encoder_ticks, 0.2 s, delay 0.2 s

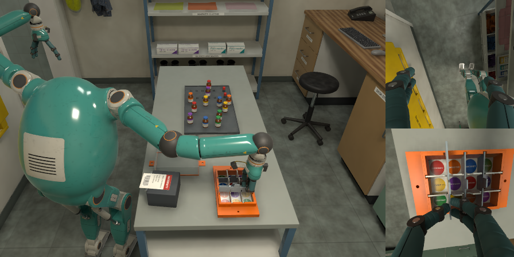R joints -50 58 79 52 86 -103 -92, -104 -779 921, 7 10 -99, 96 25 9, 0, tips 0 -7 145, 12 8 146, -12 8 146. L joints 159 102 -105 111 -60 107 -48, 376 355 1126, 0 0 -100, 0 -100 0, 126, tips 0 75 145, 12 -74 147, -12 -74 147. Torso joints 415. Base. Camera -884 -760 1772, 77 19 -61, 24 -97 0
1474,2708,2951,2639,3031,876,997,0,0,-7,145,12,8,146,-12,8,146,3852,3211,848,3316,1363,3270,1497,126,0,75,145,12,-74,147,-12,-74,147,415,0,0,2048

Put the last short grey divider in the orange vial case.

1487,2714,2938,2624,3025,885,990,0,0,4,140,12,-1,142,-12,-1,142,3852,3211,848,3316,1363,3270,1497,126,0,75,145,12,-74,147,-12,-74,147,415,0,0,2048
